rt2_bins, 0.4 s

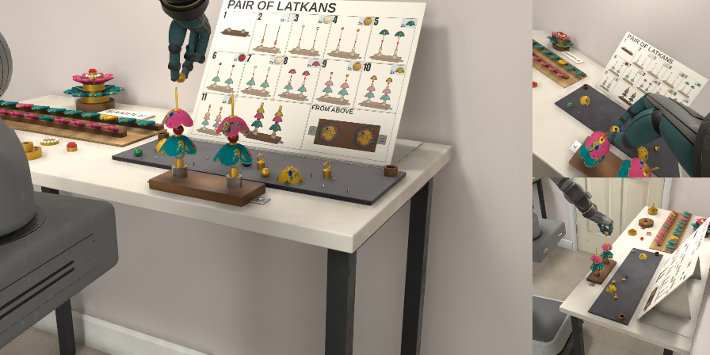R 469 -28 180, 2 31 -95, 99 -13 -2, 4, tips 13 26 105, 13 50 106, 5 37 58. Camera -422 -512 344, 89 35 -31, 36 -93 0

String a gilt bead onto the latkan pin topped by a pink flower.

0 130 130 119 128 128 128 255 128 128 128 128 128 128 128 128 128
